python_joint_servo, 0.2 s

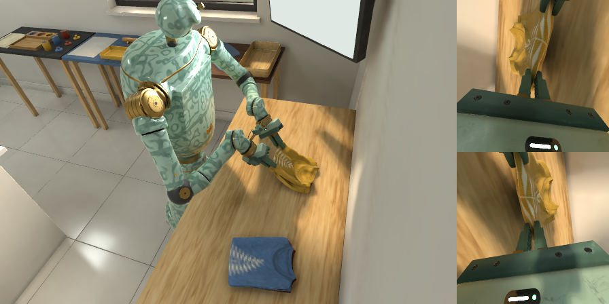R joints 31 28 -63 118 27 -90 5, 448 -60 87, 67 19 -72, 74 -4 67, 8. L joints 31 29 -60 116 31 -82 -8, 457 57 86, 63 -29 -72, -74 5 -67, 9. Torso joints 354. Base. Camera 634 -873 1015, -30 64 -71, 94 34 -9
right.servo_j([0.548, 0.480, -1.103, 2.057, 0.474, -1.575, 0.089])
right.gripper.move(0.008)
left.servo_j([0.549, 0.506, -1.047, 2.031, 0.542, -1.425, -0.133])
left.gripper.move(0.009)
torso.move(0.354)
base.move(0.000, 0.000, 0.000)

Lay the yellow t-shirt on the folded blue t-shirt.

right.servo_j([0.566, 0.470, -1.075, 2.086, 0.531, -1.635, 0.087])
right.gripper.move(0.005)
left.servo_j([0.570, 0.503, -1.026, 2.063, 0.592, -1.480, -0.126])
left.gripper.move(0.006)
